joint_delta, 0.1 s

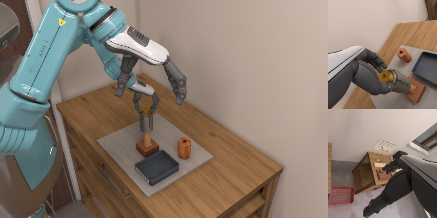R joints 124 15 -52 48 60 -112 25, 532 -196 673, 0 0 -100, 100 0 0, 96, tips 15 -12 123, 21 106 124, 4 106 125. L joints 116 74 -123 132 50 -73 87, 417 339 247, -1 0 -100, -93 -37 1, 39, tips 15 -20 124, 24 -74 126, 6 -74 126. Torso joints 426. Base. Camera 626 -704 1005, -10 81 -58, 99 12 -1

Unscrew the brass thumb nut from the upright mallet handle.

R501499499497499501498500 L495583520469577665162500t500500500i500500500m500501500
